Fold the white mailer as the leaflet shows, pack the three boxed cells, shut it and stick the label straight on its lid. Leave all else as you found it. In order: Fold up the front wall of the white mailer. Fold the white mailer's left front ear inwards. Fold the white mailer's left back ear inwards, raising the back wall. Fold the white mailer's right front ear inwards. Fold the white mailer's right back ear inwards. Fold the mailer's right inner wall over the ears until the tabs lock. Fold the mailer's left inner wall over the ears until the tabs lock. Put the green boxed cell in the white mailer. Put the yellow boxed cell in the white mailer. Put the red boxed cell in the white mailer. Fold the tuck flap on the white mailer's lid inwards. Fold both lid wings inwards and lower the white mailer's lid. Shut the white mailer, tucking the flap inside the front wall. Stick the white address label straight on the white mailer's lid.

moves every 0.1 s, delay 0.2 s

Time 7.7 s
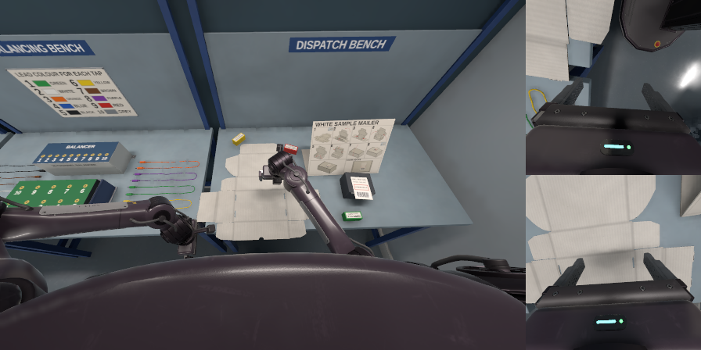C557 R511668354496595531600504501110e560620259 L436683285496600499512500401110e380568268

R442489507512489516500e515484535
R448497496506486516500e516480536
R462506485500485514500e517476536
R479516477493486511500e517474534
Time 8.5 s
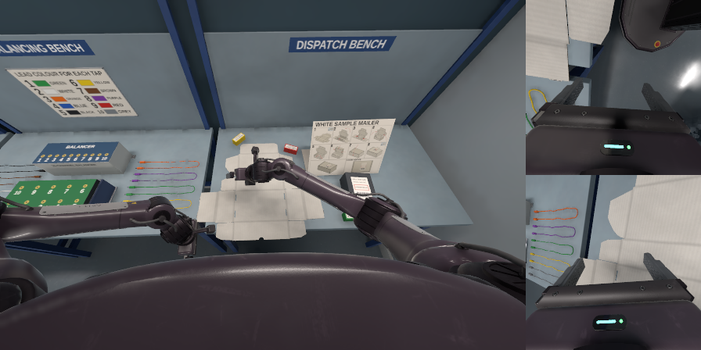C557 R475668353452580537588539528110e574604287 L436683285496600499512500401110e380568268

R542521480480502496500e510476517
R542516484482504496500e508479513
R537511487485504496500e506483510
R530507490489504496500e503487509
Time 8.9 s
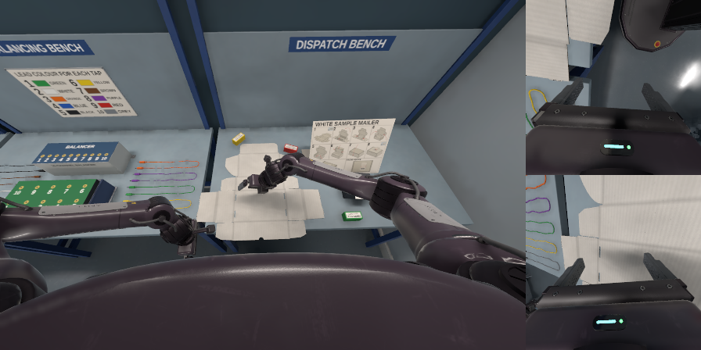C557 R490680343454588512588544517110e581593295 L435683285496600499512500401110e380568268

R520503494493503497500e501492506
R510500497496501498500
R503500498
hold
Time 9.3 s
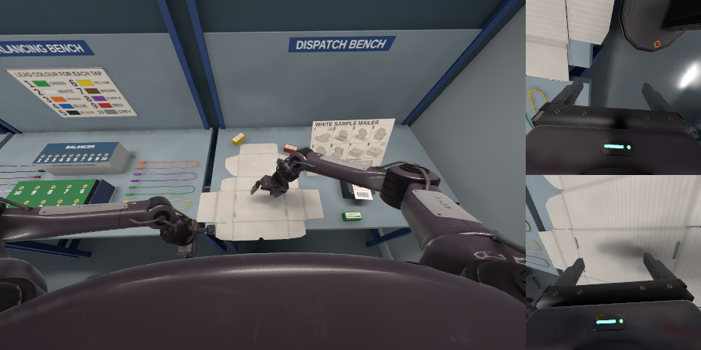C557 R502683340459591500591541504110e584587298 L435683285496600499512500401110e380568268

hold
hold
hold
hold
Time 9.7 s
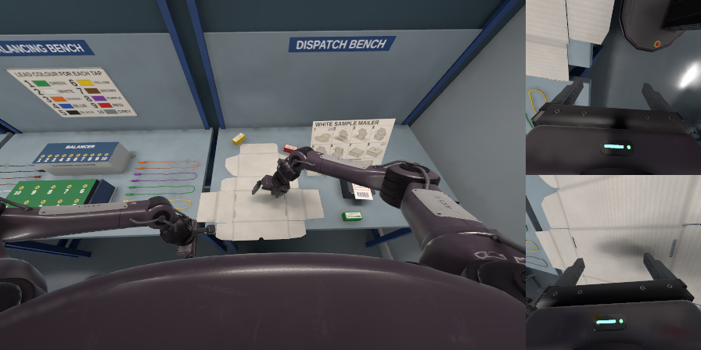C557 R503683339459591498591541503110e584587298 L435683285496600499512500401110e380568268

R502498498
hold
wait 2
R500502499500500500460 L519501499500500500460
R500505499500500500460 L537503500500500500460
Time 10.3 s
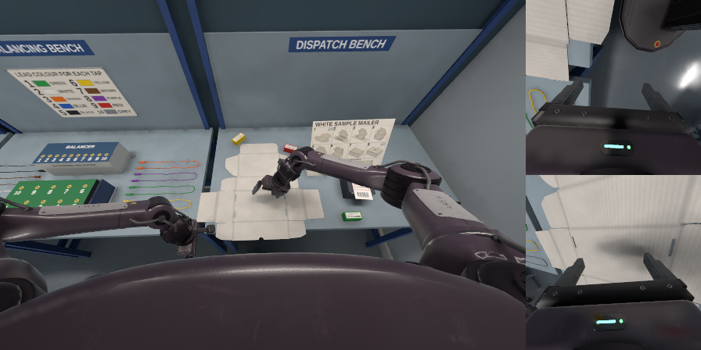C557 R503683339460591498591541503110e584587298 L435683285496600499512500401110e380568268

R501507499500500500460 L545503501500500500460
R502508499501500500460 L548503501e533521531
R501509498501500501460 L548504500500500500460e537521530
R500509498500500501460 L548504499500500500460e539521526
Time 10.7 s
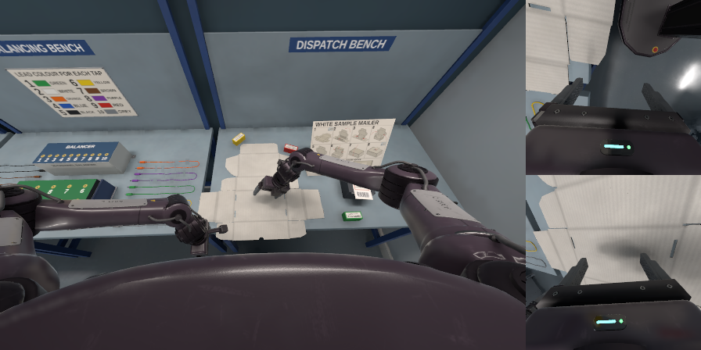C557 R503685339460591498591540503090e583588298 L448684286497600499512500401106e387574276

R500509498500500500460 L547503499500500500460e542520523
R500507499500500500460 L546503500501500500460
R501507499500500500460 L545505500501500500460
R500505499 L541507500500500500466
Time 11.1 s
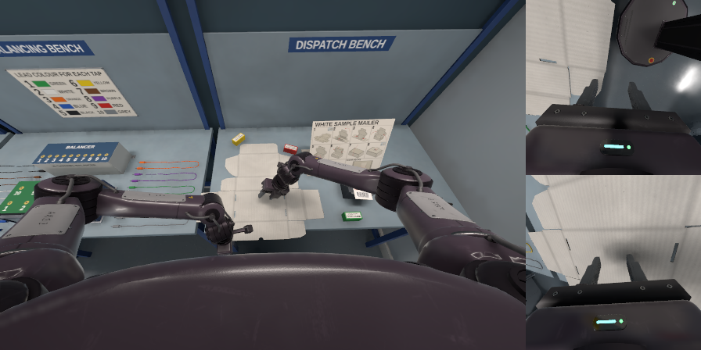C557 R503690339459591498591541504040e581590297 L469686286497600499512500401048e404583288

R500505499 L527513500
R500505499 L512517500
R499506498 L503512499
R499507498 L499503499
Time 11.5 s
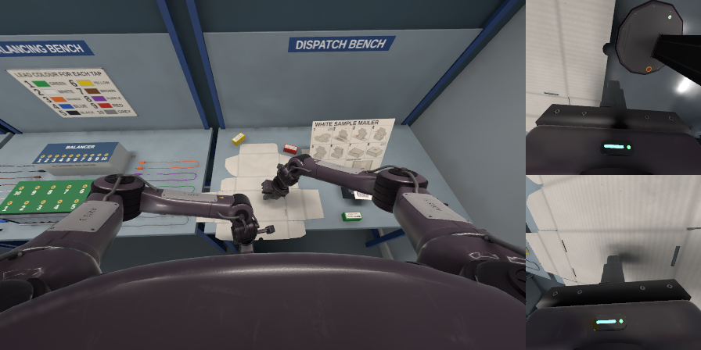C557 R503692339459591498591541504000e579591297 L485690287497600500513500401000e419591292

R501508498
R503508497
R503508497
R503508497
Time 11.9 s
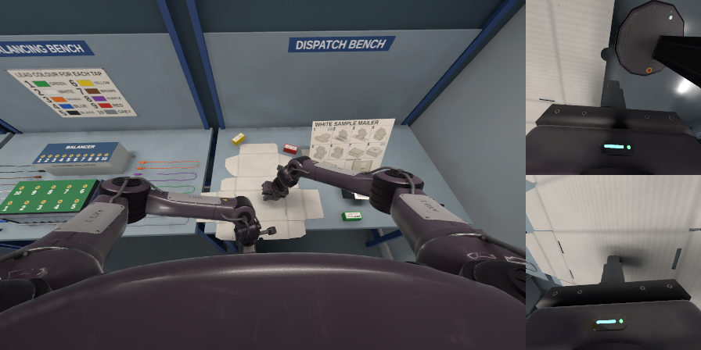C557 R503695339459591498591541504000e578592297 L486693287497600500512500401000e421592292

hold
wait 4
L499500500
hold
hold
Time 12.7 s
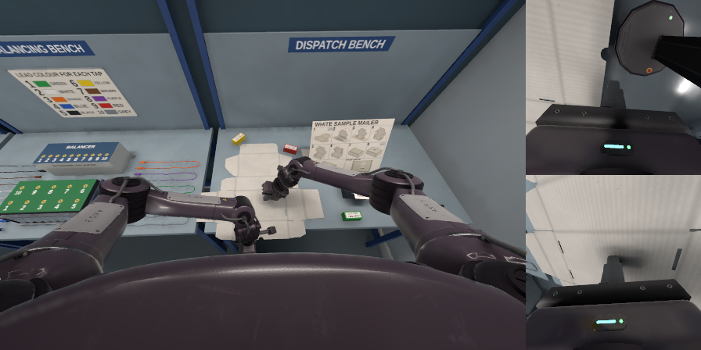C557 R503695340458591499591542504000e578592297 L486693287497600500512500401000e421592292

hold
R503508497 L501501499
R503508496 L502503499
L501506501
L500508504
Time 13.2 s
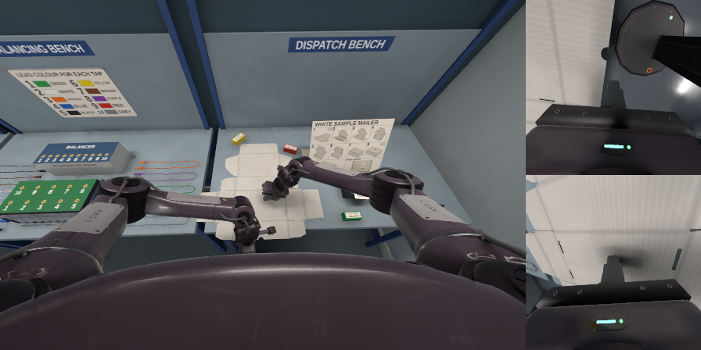C557 R503695340458591499591542504000e578592297 L486694287497600500512500401000e421592292

L500506509
L500502512500500499500
L500499509501500492500
L500497507503499485500e466488493
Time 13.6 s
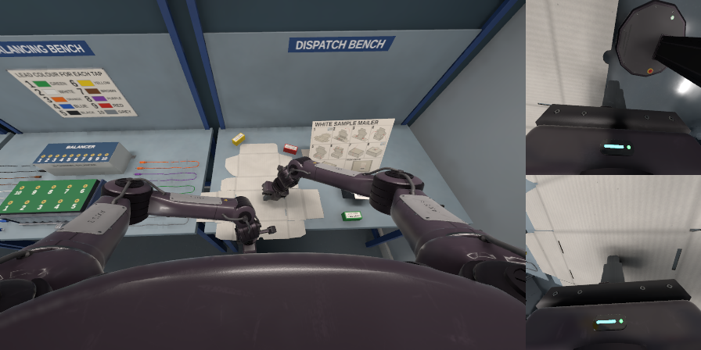C557 R503695340458591499591542504000e579592297 L487696289497600500512500401000e422593292

L499495506503500482500
L499494506503502483500
L499491507502507488500
L499488507502511494500
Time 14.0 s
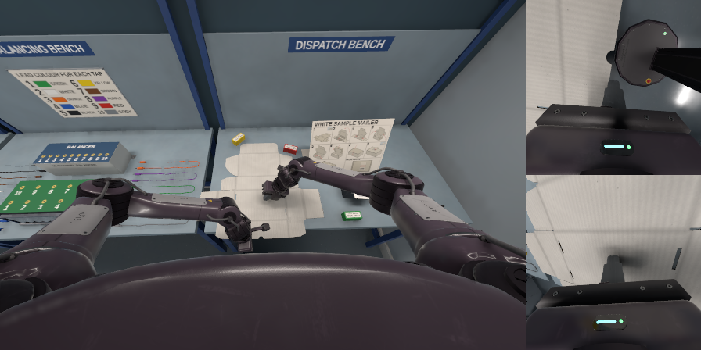C557 R503695340458591500591542504000e579592297 L487696291515599501512499401000e410589289

L500483508501506498500
L500478510501498500500
L501477514
L500479517
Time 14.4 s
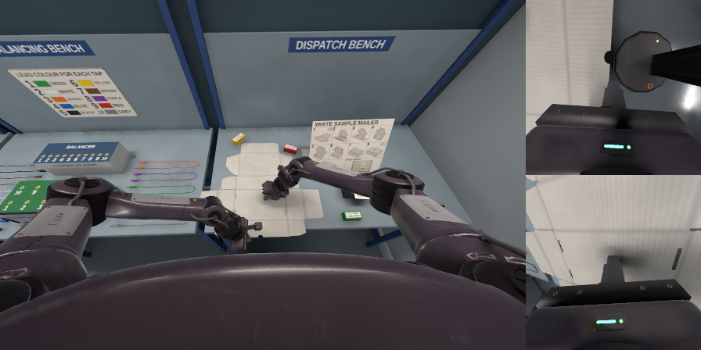C557 R503695340458591500591542503000e579592297 L486691292526597499500499400000e404585287

L500482521e499488507
L500487524e501490507
L500493529502498500500e503493507
L499498534e505495507
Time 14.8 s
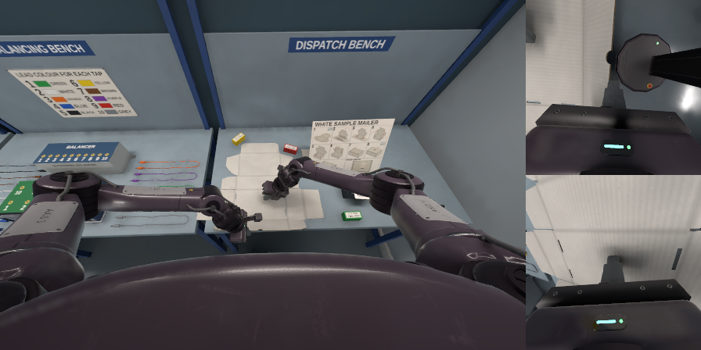C557 R503695340458591500591542504000e579592297 L486683297526597499502499400000e402580289

L499505541502498500500e509498508
L498509538e512500508
L498513533
L498518529
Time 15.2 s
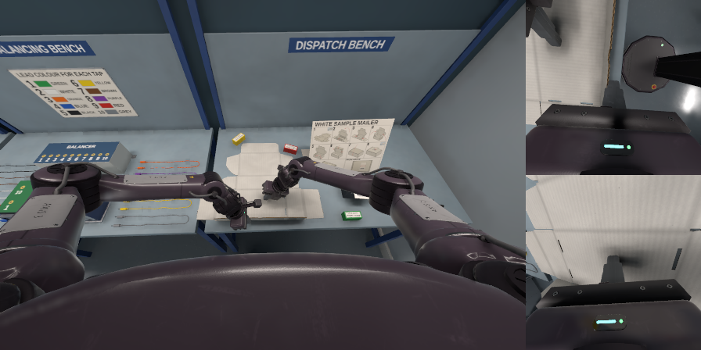C557 R503695341458591500591542504000e579592298 L486681309527596500503499400000e404578292

L498524522
L497525513
L491511496
L485501484
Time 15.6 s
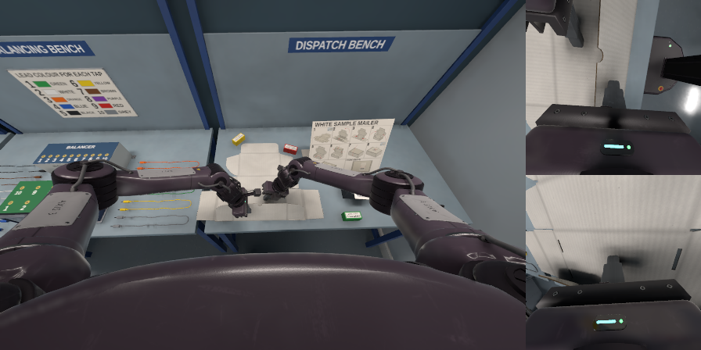C557 R503695340458591500591542504000e579592297 L485687321527596500503500400000e410580294

L484500484
hold
R503508494499500498500
hold
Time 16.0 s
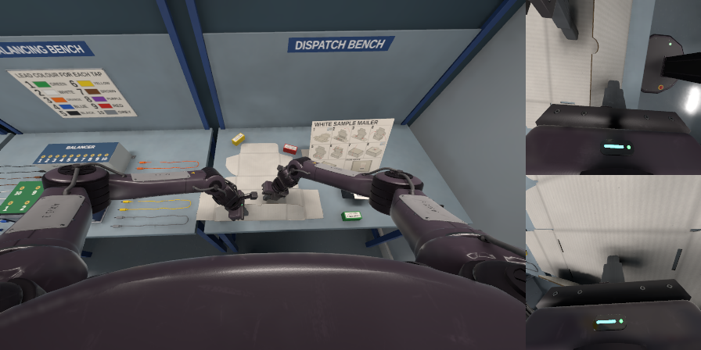C557 R502695340458591499590542504000e578592297 L482687318527596501504500400000e405580292

L498501499
L490497489
L479491474e477490488
L469492466501500501500e469488481
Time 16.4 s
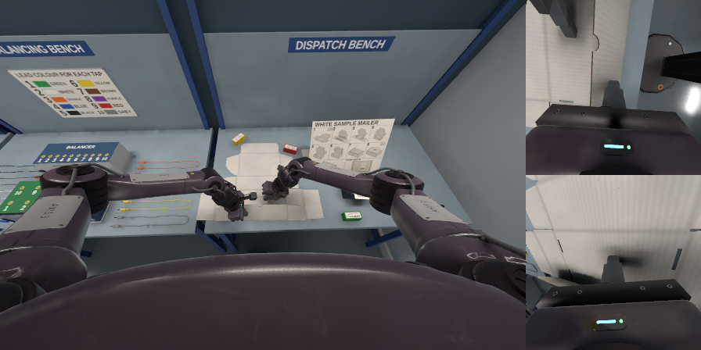C557 R503695340458591500591542504000e579592297 L482687317527596501504500400000e405580291

L464498467503500502500e468490475
L463505477507499504500e475494476
L467510492511499506500
L472511501513499507500
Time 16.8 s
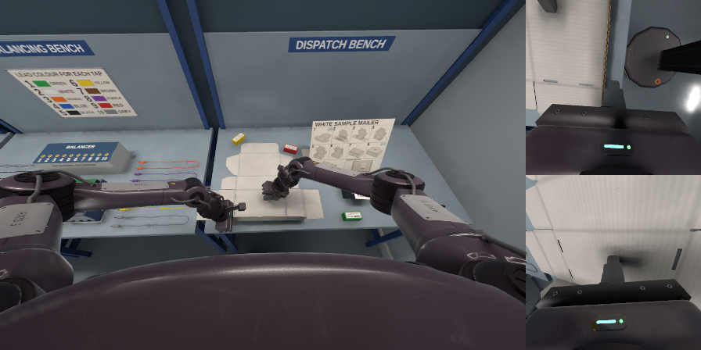C557 R503695340458591500591542504000e579592297 L470685305525597503504502400000e393575283

L476510504513499507500
L482506514508500505500
L490501528500500502500
L502498538496500501500
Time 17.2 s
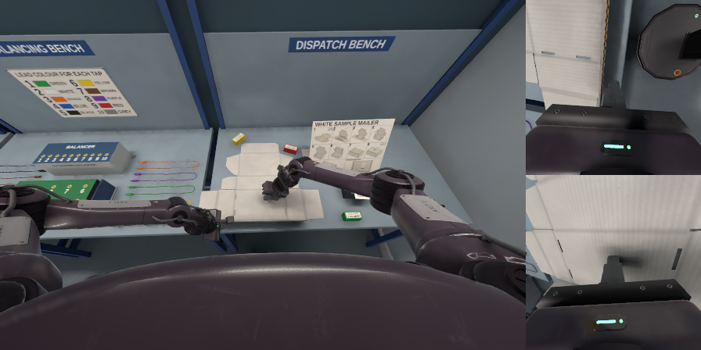C557 R503695340458591500591542504000e579592297 L457689304515597521504521402000e387574275

L514498540495500500500e524502528
L527498534494500500500
L536499525494499500500
L542500511495499500500
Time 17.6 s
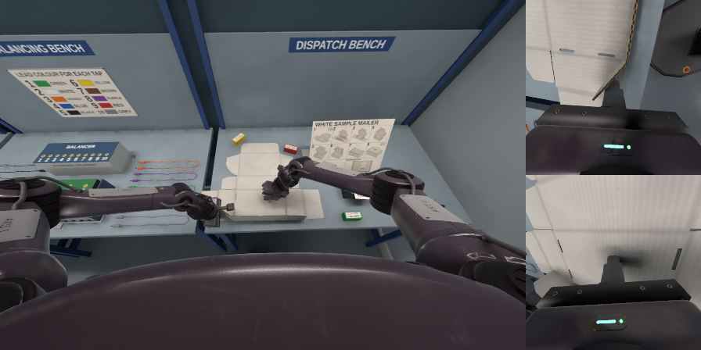C557 R503695340458591500591542504000e579592297 L457690318514597518503518402000e392575282

L543501497495500500500
L539502483495500500500
L533504470495500500500e520510507
L517503483496501500500e515504507
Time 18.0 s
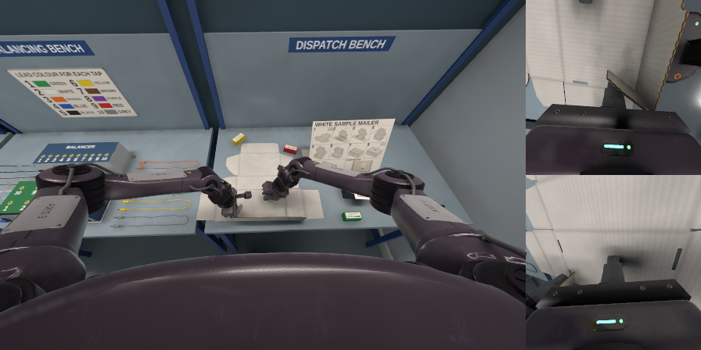C557 R503695340458591500591542504000e579592297 L473690324514599510504509400000e406579292

L496499514497501502500
L480496536498501503500
L473495542498502503500
L467495541498503504500
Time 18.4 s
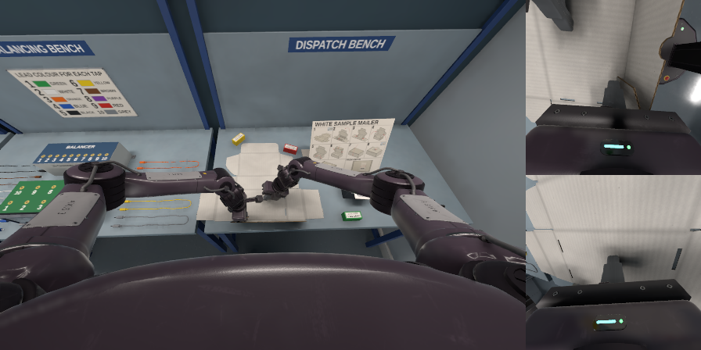C557 R503695340458591500591542504000e579592297 L480691320512599504503503400000e412581295

L462496536498503504500
L459498533499502503500
L457498532499502504500
L458499531498502504500
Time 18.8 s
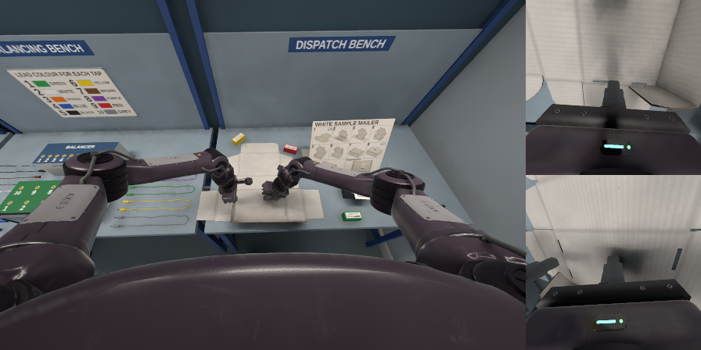C557 R503695339458591500591542504000e579592296 L466689337507600500499500400000e414577298

L461500530498502504500
L470505522499502503500
L484512513
L493512505
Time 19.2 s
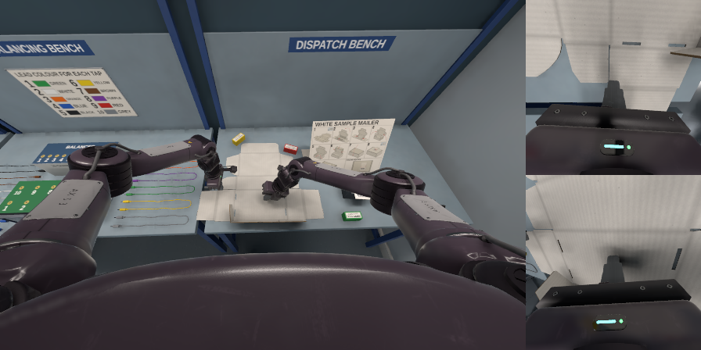C557 R503695340458591500591542504000e579592297 L448689351502600497496497400000e419575300

L498505500501500501500
hold
hold
L501500500
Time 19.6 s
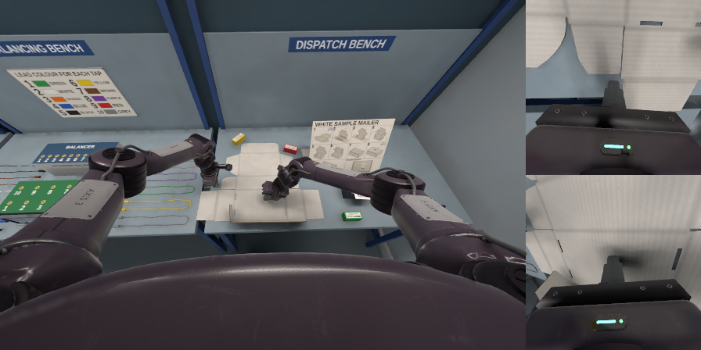C557 R503695339458591500591542504000e579592296 L443693355501600497495497400000e423578301

R502509496 L501502504500501500500
R502509498 L500504506500502500500
R502509498 L502506504
L505508501
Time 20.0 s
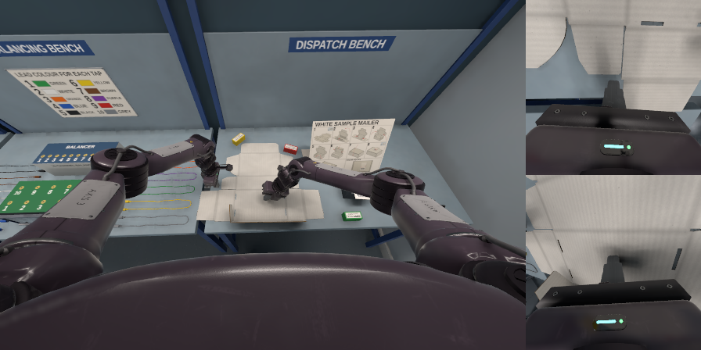C557 R503695340458591499591542504000e579592297 L443694356500600497495497400000e425579301

L509506500
L512502499
L511502498506501499500
L509501498513501498500
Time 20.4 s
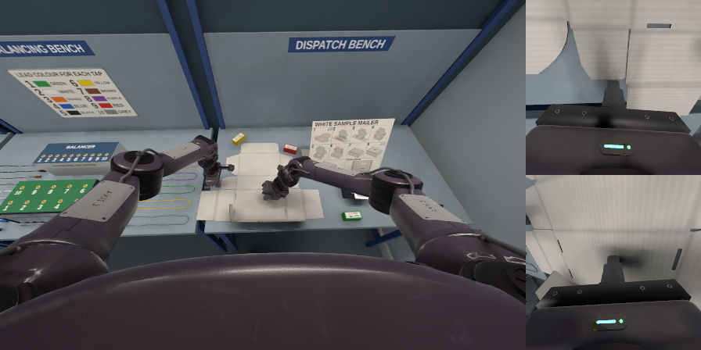C557 R503695340458591499591542503000e578592297 L445696358500600497494497400000e432581302

L509498499516500497500
L510497499517499497500
L511494499514494498500
L512490498509489498500
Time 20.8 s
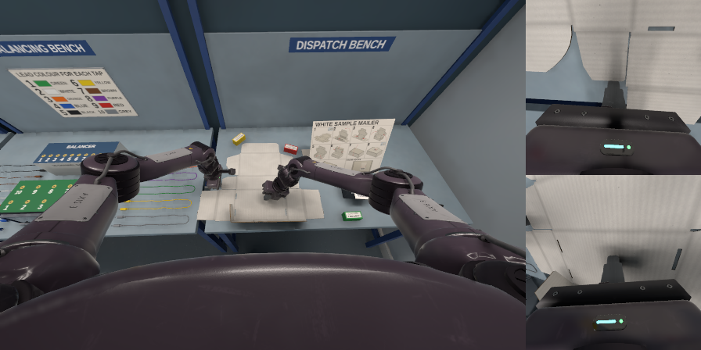C557 R504695340459591499591541503000e579592298 L446696358499599513494513401000e418579299

L514485498504493497500
L516481498501501497500
L519480498499504497500
L522481498
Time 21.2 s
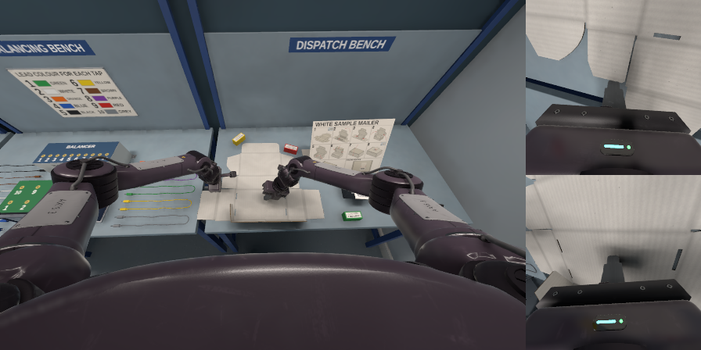C557 R504695340459591499591541503000e579592298 L447692358496596528505528404000e409578295

L524485499
L523489500
L523493500500501499500
L524497500
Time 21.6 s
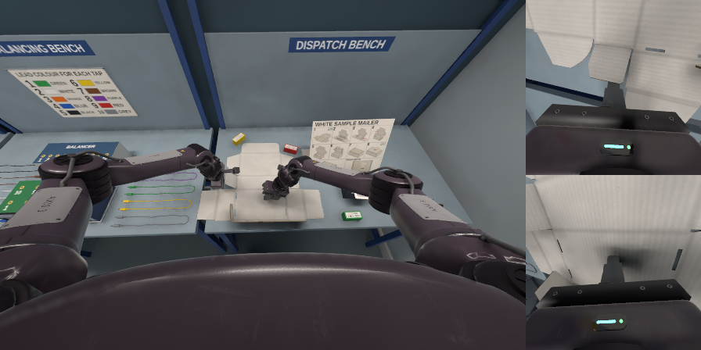C557 R503695340459591499591541504000e578592298 L453684358499596528503528404000e408575296

L528501500
L532504500
L532509500
L528516500500500500540
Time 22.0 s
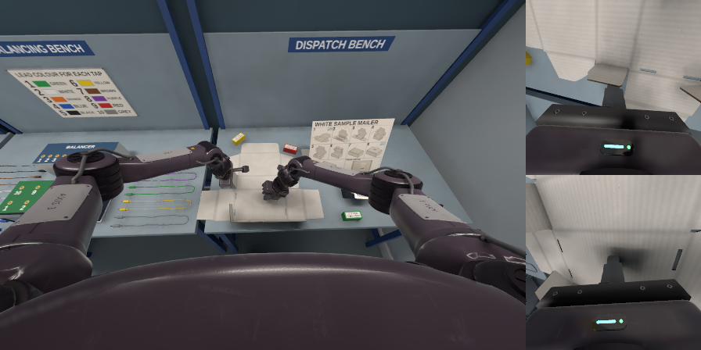C557 R503695340458591499591542504000e578592298 L463683358500596528502528404000e414577298

L521523500500500500540
L514526500500500500540
L506511500500500500540
L500488499500500500540
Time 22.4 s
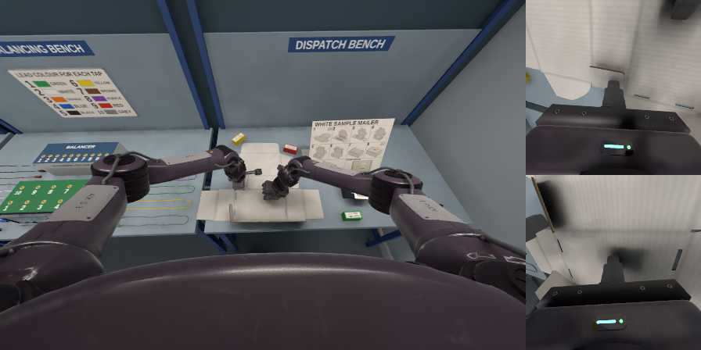C557 R503695340458591499591542503000e578592297 L475690358500596527502527404000e425582300

L496475497500500500540
L493466500500500500540e483481504
L489467502497500499540
L484473505493500500540
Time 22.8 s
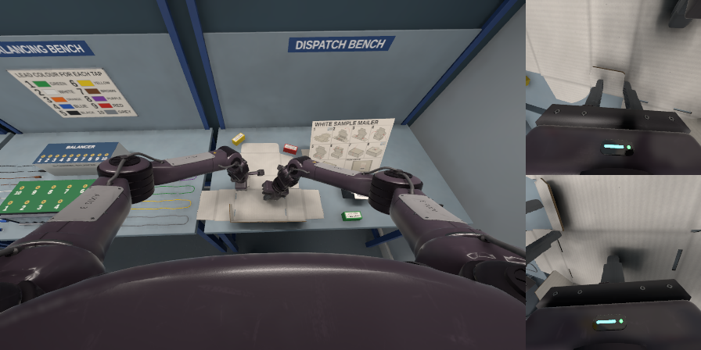C557 R503695340458591499591542504000e578592297 L476687358499596528502528404044e424582300

L479484506490500500536
L478495507489500500500
L483507505491500500500
L492517502
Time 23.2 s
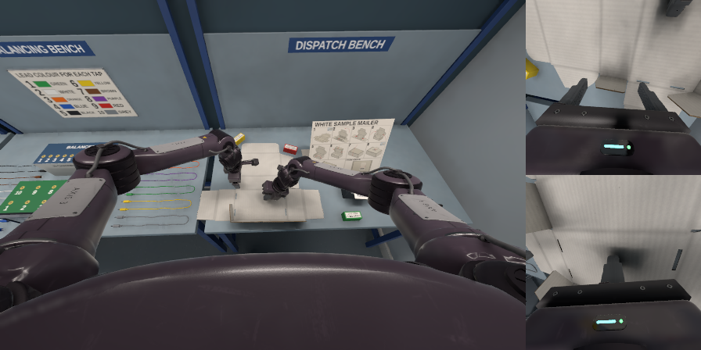C557 R503695340458591499591542504000e578592298 L470676360500598519502519402101e420575302

L497516500498500500500
hold
hold
hold
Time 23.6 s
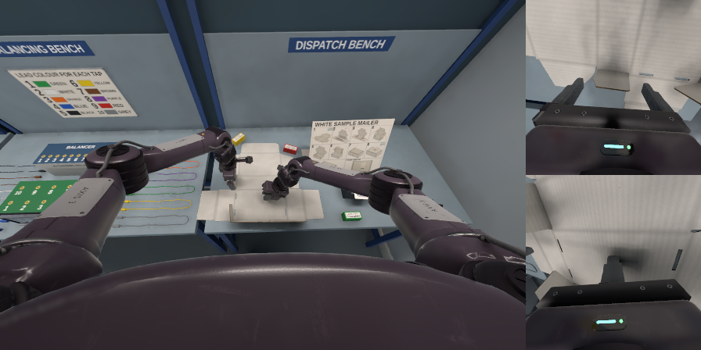C557 R503695340458591499591542504000e578592297 L465681361500599510502510401108e425577303

hold
R502509498 L501509498498500500500
R503509499 L501518497496501500500
L501521497496501500500
